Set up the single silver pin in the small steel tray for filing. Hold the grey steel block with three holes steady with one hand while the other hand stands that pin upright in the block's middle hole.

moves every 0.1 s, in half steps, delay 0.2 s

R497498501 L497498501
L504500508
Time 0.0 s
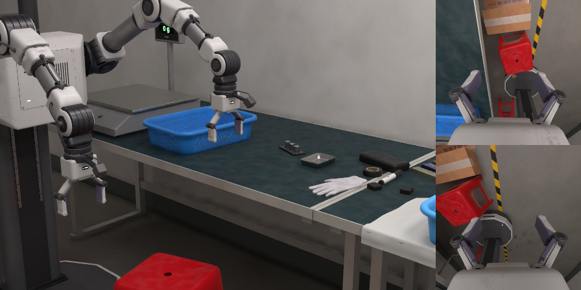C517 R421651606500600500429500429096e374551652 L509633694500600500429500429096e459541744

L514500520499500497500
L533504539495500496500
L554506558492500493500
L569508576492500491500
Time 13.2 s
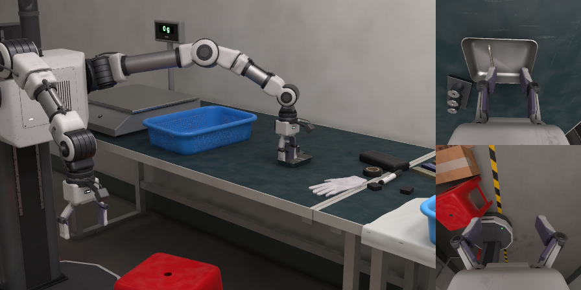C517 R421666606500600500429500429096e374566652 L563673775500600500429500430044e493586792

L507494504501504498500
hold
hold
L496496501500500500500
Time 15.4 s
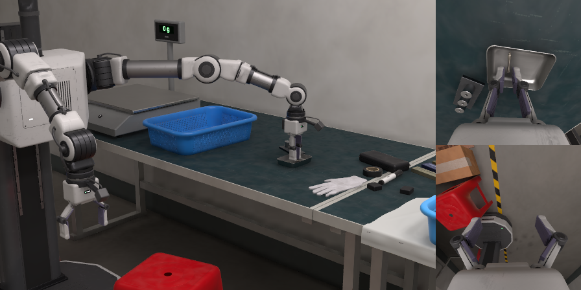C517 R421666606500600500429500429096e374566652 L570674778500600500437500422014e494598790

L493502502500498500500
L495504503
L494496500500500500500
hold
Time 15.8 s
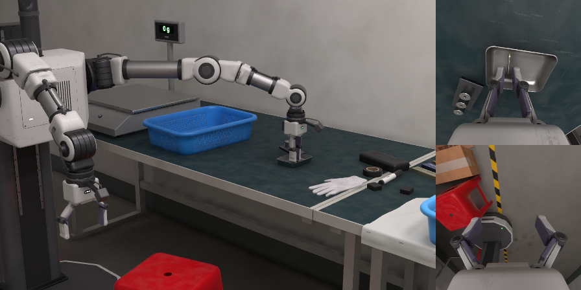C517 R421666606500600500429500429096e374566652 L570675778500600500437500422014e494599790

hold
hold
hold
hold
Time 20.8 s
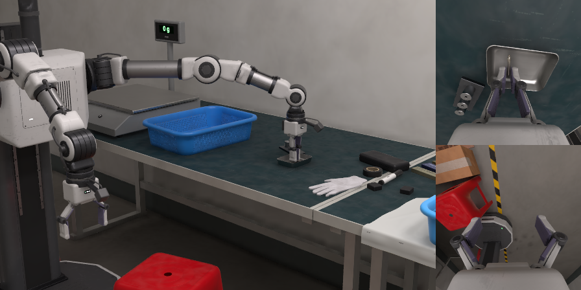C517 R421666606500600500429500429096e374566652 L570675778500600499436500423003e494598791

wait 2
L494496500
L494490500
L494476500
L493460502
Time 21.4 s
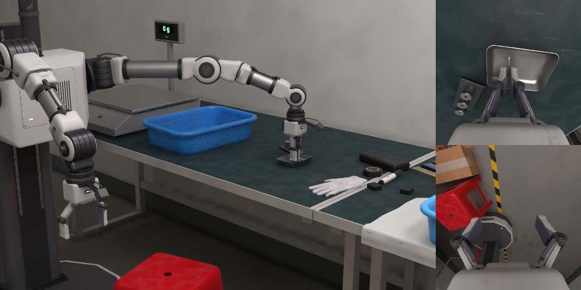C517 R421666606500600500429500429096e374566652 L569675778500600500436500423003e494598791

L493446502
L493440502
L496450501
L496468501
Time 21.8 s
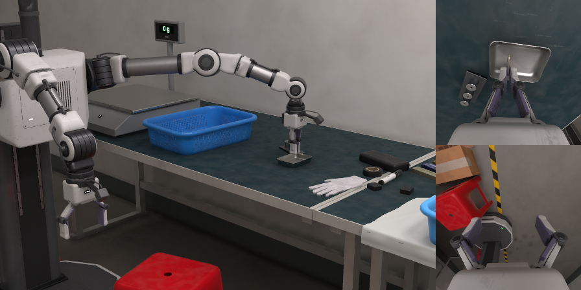C517 R421666606500600500429500429096e374566652 L569667778500600499436500423003e494592792

L494484500
hold
hold
hold
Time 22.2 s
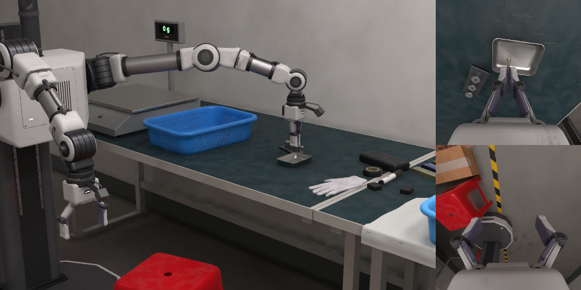C517 R421666606500600500429500429096e374566652 L569661778500600499436500423003e493588792

R508492509503498492460 L492494485498502499500
R521482520506496483460 L489490465494506498500
R541468535512494470460 L481484432490514499500
R557456549517490457460 L474476407486520497500
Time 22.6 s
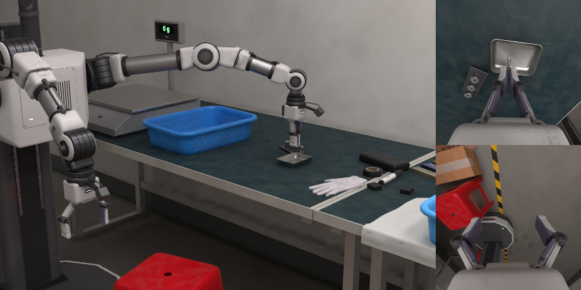C517 R423664608505600502430505428084e374564653 L569661775500600498435499424003e493587791

R569450559519488449460 L468472390484524499500
R574446563520488446500 L463470384482524498500
R576442564521488444500 L459470385480524497500
R576442564524486443500 L456466386480524497500
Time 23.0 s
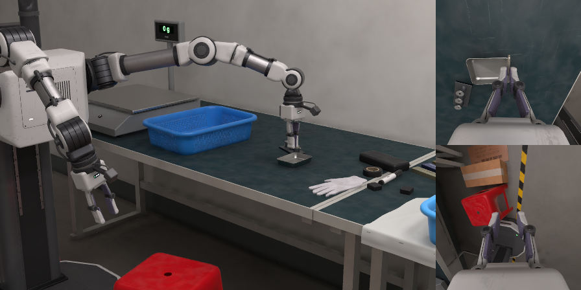C517 R435656618531594513440530426022e372559655 L564657757500599489425493434003e491582786

R576442564524486443500 L451464390482524498500
R574442563524486443500 L446464391482524496500
R573440565522486442500 L441462393482524496500
R573440565522488442500 L438462397484524497500
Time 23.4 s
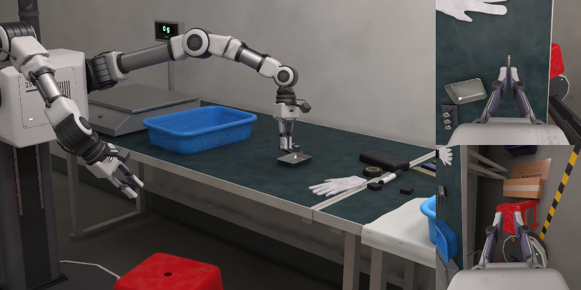C517 R451645631561573530464560428020e372556657 L556650734499597477415487449003e487574778

R573442565524488443500 L435462400484524497500
R572442562524486443500 L430460400484524497500
R568442561521486444500 L425460405484522497500
R561446557520488448500 L421460410485522495500
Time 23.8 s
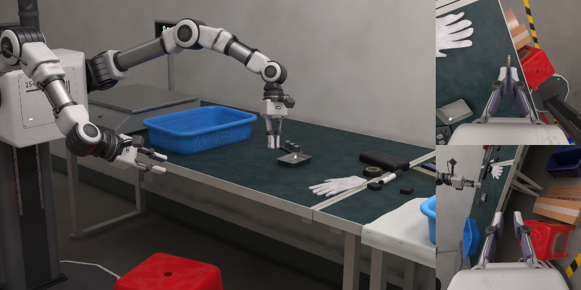C517 R467633644580540545497578437020e377559660 L543643712498594467407486466003e481566770

R546458545516492459500 L416460412485522495500
R528472529512494472500 L412462416487522496500
R512484515 L409464419487522494500
L405464424490520492500
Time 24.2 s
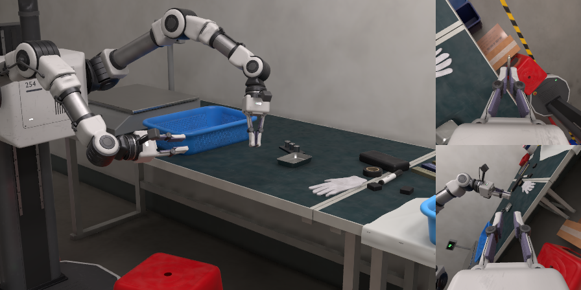C517 R479624654584506554528581448020e386570664 L525635692495591458402487484003e470555760

L399466430490520492500
R496498501501500498500 L395468435491520490500
L397474442491520489500
L401478450493518489500
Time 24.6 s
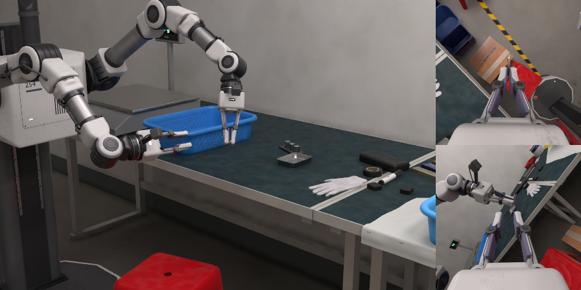C517 R480623655584504555530580449020e386571664 L506628677495588453400493498003e457545752

L423484466494512492500
L448490480496508494500
L473494493
L492498499500502500500
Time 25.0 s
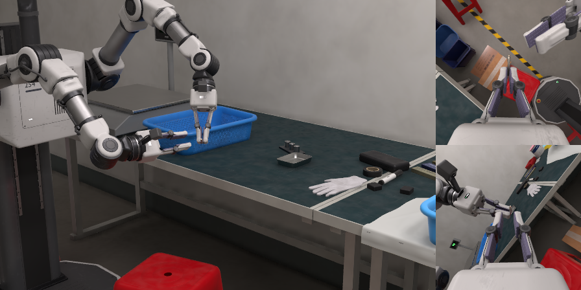C517 R479623655584503555530580449020e386571664 L491625669496587451400500507003e446540747

hold
hold
L497498501
hold
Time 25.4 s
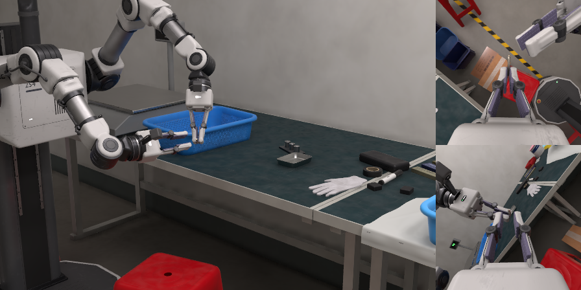C517 R480623655584504555530580449020e386571664 L489625669496587450400500508003e443539746

R497496503
R497496503
R497496503 L499500502
hold
hold
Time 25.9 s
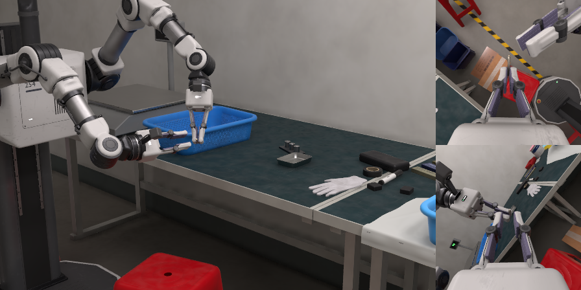C517 R479623655584504555530580449020e386570664 L489625669496587450400500508003e443539746

hold
R503500505
R511502510
R521504513
R528502518
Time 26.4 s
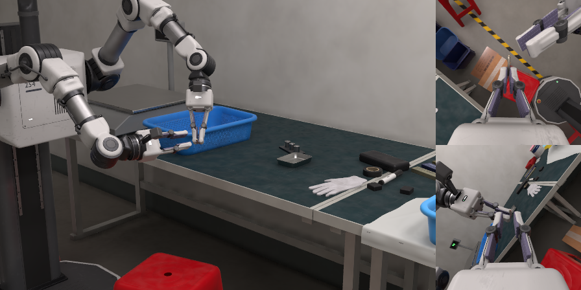C517 R480623655584504555530580449020e386570664 L489625669496587450400500508003e443539746

R526502517
R522500516
R513498513
R508498509
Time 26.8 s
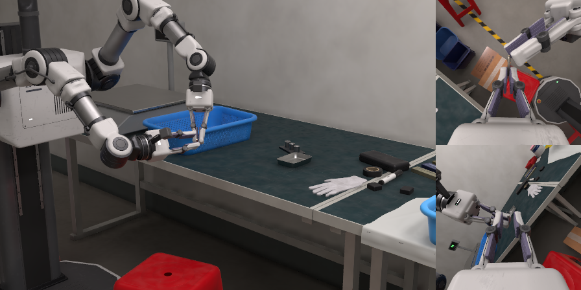C517 R486624658584504555530580449020e389574666 L489625669496587450400500508003e443539746

hold
hold
hold
R497498501500500500480
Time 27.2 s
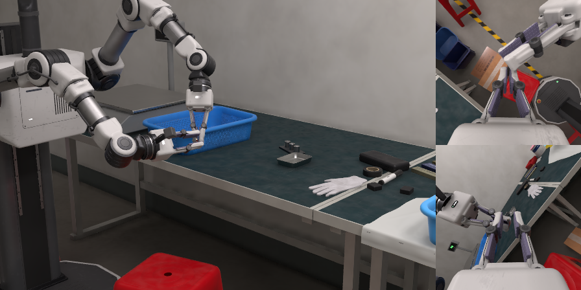C517 R488624660584504555530580449020e390575668 L489625669496587450400500508003e443539746

hold
R497498501
hold
hold
hold
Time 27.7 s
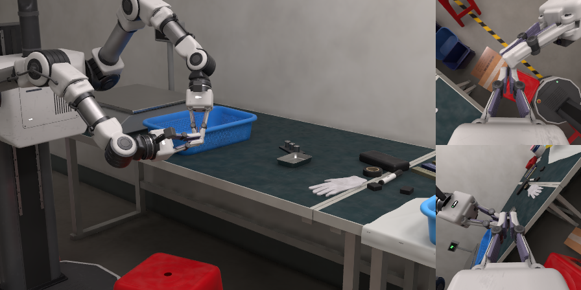C517 R488624660584504555530581449005e390575668 L489625669496587450400500508003e443539746

hold
hold
L497498501500500500510
hold
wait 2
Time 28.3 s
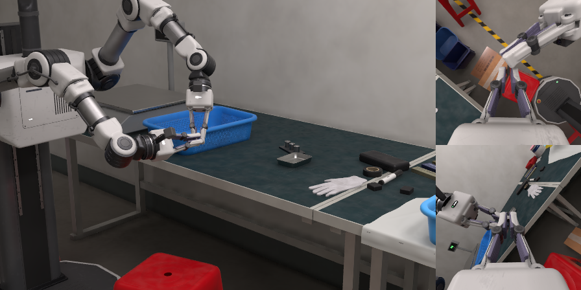C517 R488624660584504555530581449004e390575668 L489625669496587450400500508016e443539746

L499494504500500500514
L497486508
L501480522500498500540
L510478539503492499540
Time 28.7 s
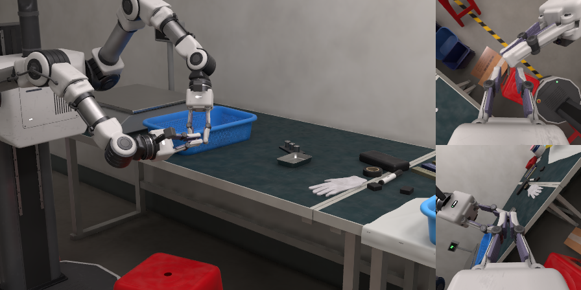C517 R488624659584504555530581449004e390575668 L490625669496587450400500508030e443539746

L524488559504480499539
L538508576508470501500
R497496501496498499500 L546526587510462501500
R496496499488496498500 L553536594512458502500
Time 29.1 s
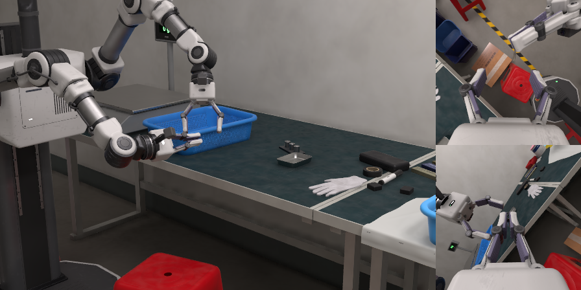C517 R487624660584504555530580449004e390575668 L494623680502588453400500496080e445534754

R492492497480492497500 L553538594512458502500
R491490497470488494500 L553538594512458502500
R489488496466486495500 L552536596512458502500
R489488496464484494500 L552538596513456504500
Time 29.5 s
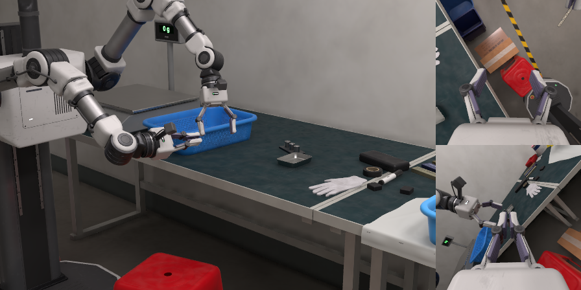C517 R487623659581509558535572440004e389574667 L505630699512591461405499468080e453533765

R489486496464484494500 L552538596513456504500
R489488494462484494500 L553538594511456504500
R487488494462484494500 L554538596508456503500
R487488494462484494500 L552536596506456500500
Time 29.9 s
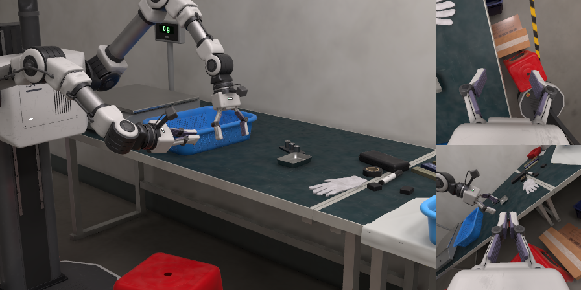C517 R485621658575520563543556430004e388572666 L515638716518594471417499444080e461535774

R489488494464484494500 L552536596504456499500
R489488494464484494500 L553536594504456499500
R489488496464484494500 L553538594503456499500
R489488494462484494500 L552536596503456499500
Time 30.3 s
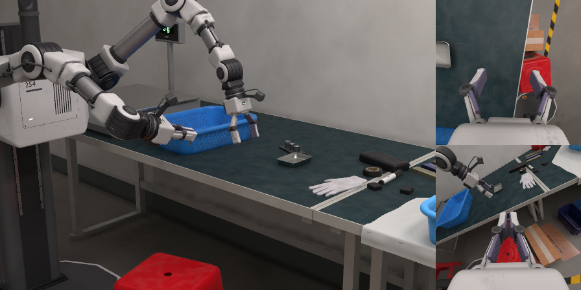C517 R484619657569534564554534423004e387570666 L526645735524595479438498422080e471541788

R487488494464484494500 L552536596503456499500
R487488494464484494500 L551536598503456499500
R489490496472488495500 L551538591503458499500
R492492497478492497500 L551540587503460499500
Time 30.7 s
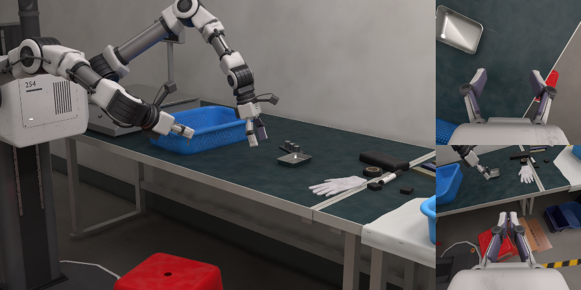C517 R482617655564548561564511424004e386567667 L538653754528595487463498407080e478549803

R494496498488496498500 L550544572503468497500
L547548548503478497500
L537544523503488499500
L525532506
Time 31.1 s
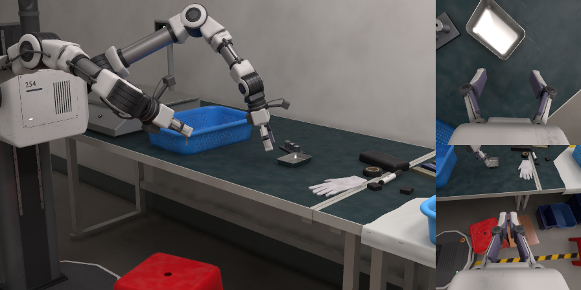C517 R481616655562554557568500427004e386564668 L548662770530595495487499401080e483559812

L512516502
L504504501
R495496503
hold
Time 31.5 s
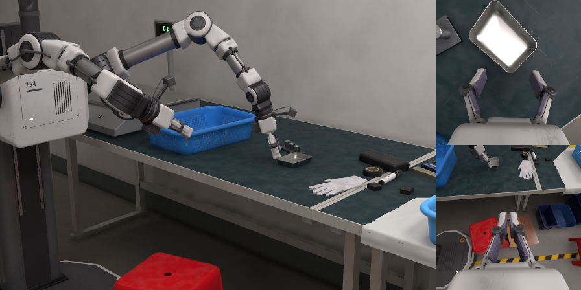C517 R481616654562554557568500427004e386564668 L553669772530595497491500400080e487565807

L496498501
hold
hold
hold
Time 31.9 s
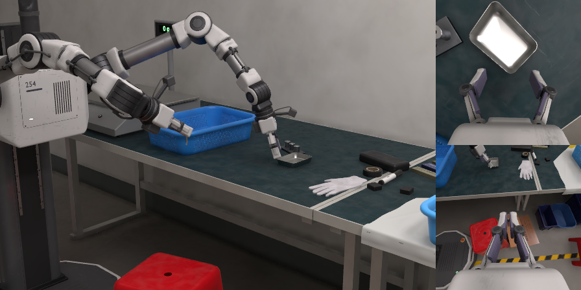C517 R481616655562554557568500427004e386564668 L553669772531595497491500400080e487565807

L500506500
L506518500501498498500
L511528499
L513530498
L511522499
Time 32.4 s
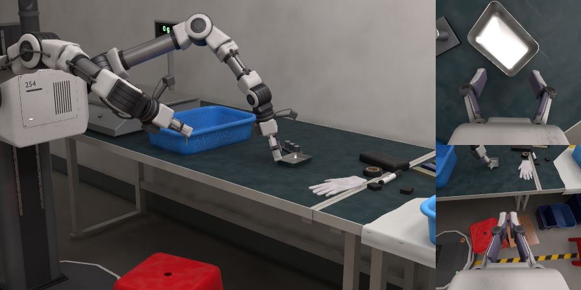C517 R481616655562554557568500427004e386564668 L555671772531595497491500400080e487566806

L506510500
L506502500
L511498499
L522496499
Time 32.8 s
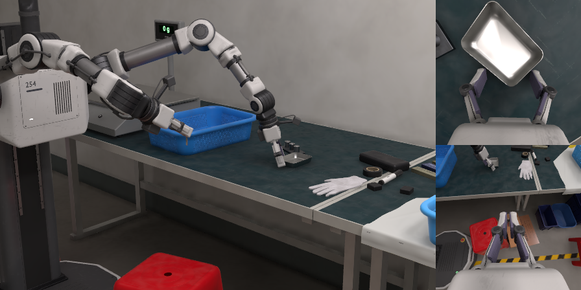C517 R481616655562554557568500427004e386564668 L557676771531595498491500400080e489570802

L532496498
L541496497
L546498496
L547498497
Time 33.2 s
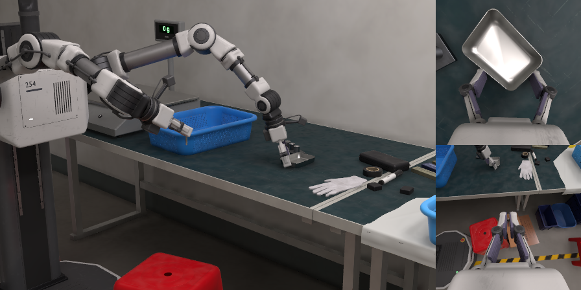C517 R481616655562554557568500427004e386564668 L563676771531595498491500400080e490573799

L548498495
L546496496
L539496496
L528496497
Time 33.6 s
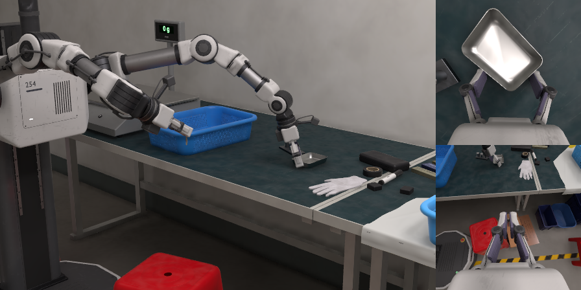C517 R481616655562554557568500427004e386564669 L574676770531595497491500400080e492581793

L515496499
L502490501
L489482502
L478462503
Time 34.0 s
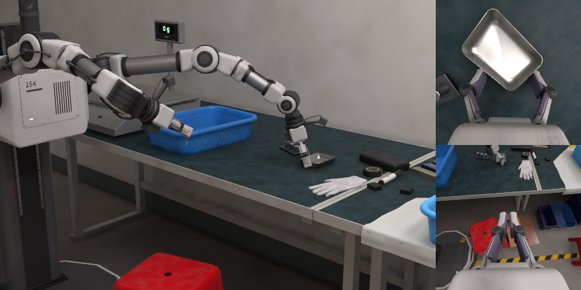C517 R481616655562554557568500427004e386563669 L579676770531595497491500400080e493589789

L470448509500496500516
L468442527501488496500
L468448550503480492500
L468462576502468488500
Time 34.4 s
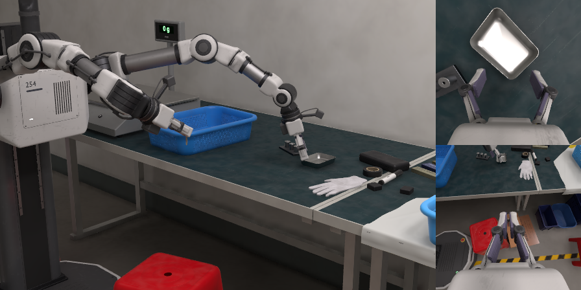C517 R481616655562554557568500427004e386564668 L575667772532595499495500400096e491577795

L469476593503460486500
L470484600503456486500
L473488599503458486500
L474494590502466488500
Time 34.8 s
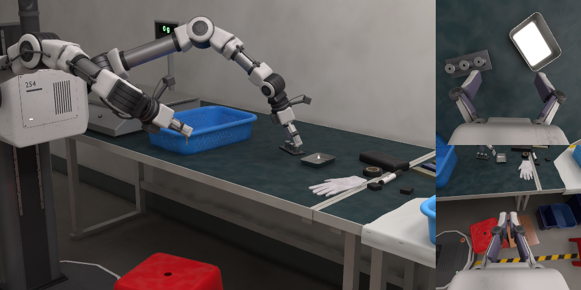C517 R481616655562554557568500427004e386564668 L570662786539592507516501401096e488569808

L475502580503476492500
L483504557503484497500
L487504538
L492502518503496499500
